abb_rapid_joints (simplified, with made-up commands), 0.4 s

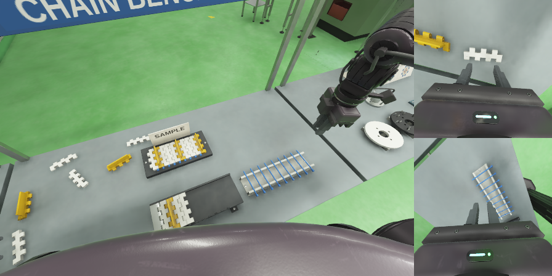R joints 145 68 -145 108 -82 16 41, 422 -398 247, -1 0 -100, -99 17 0, 19. L joints 86 114 -113 88 -64 2 5, 182 643 61, 0 0 -100, -86 -51 0, 50. Torso joints 811. Base. Camera 125 -5 671, 56 -5 -82, -8 -100 0
T_ROB_R: MoveAbsJ [144.9,68.5,-145.5,107.5,-82.5,15.7,40.8], v10, fine, tool0;
T_ROB_R: g_MoveTo 19.1;
T_ROB_L: MoveAbsJ [86.1,114.3,-113.0,88.5,-63.6,2.2,4.8], v10, fine, tool0;
T_ROB_L: g_MoveTo 49.6;
Set_torso [811.1];
Set_base [0.0,0.0,0.0];

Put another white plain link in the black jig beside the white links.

T_ROB_L: MoveAbsJ [86.0,111.0,-119.6,85.7,-56.9,3.6,5.9], v80, fine, tool0;
Set_base [0.0,-0.1,0.0];
